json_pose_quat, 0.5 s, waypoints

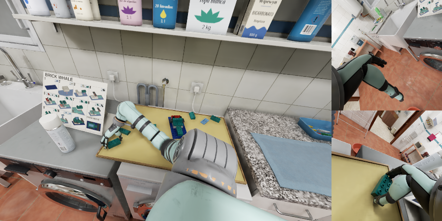R 454 -358 876, 0 0 -100, 48 87 0, 65, tips 13 4 104, 20 84 106, 5 78 105. L 541 149 1095, 0 0 -100, -100 0 0, 81, tips 13 10 103, 18 -89 104, 3 -90 105. Base. Head -66 36. Camera 71 -81 1431, 28 -74 -61, -91 -41 7
{"right": {"position": [0.454, -0.358, 0.876], "rotation": [0.001, -0.250, -0.968, 0.000], "gripper": 0.065, "thumb": [0.013, 0.004, 0.104], "index": [0.020, 0.084, 0.106], "middle": [0.005, 0.078, 0.105]}, "left": {"position": [0.541, 0.149, 1.095], "rotation": [0.001, 0.707, -0.707, -0.001], "gripper": 0.081, "thumb": [0.013, 0.010, 0.103], "index": [0.018, -0.089, 0.104], "middle": [0.003, -0.090, 0.105]}, "base": [0.000, 0.000, 0.000], "head": [-1.150, 0.629]}

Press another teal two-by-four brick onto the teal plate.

{"right": {"position": [0.413, -0.403, 0.911], "rotation": [-0.002, -0.290, -0.957, -0.002], "gripper": 0.045, "thumb": [0.013, 0.019, 0.104], "index": [0.020, 0.079, 0.107], "middle": [0.005, 0.069, 0.104]}}
